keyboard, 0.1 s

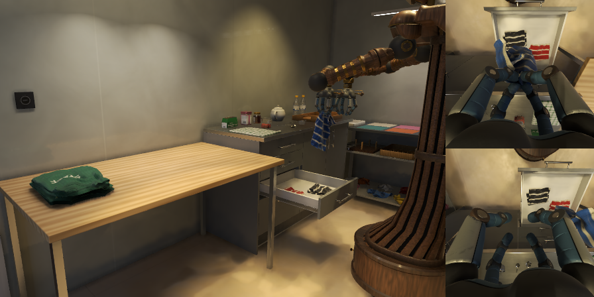R 909 258 2344, -3 100 0, -100 -3 -2, 54, tips 0 -37 179, 37 0 179, 0 37 179, -37 0 179. L 713 244 2210, -3 100 5, 2 5 -100, 8, tips 0 16 174, 15 1 173, 0 -12 172, -15 0 173. Base. Camera 1319, 0 22 98, 100 0 0

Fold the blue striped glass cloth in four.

R> d4 s4 L> d6 s9 k1 l1 x8
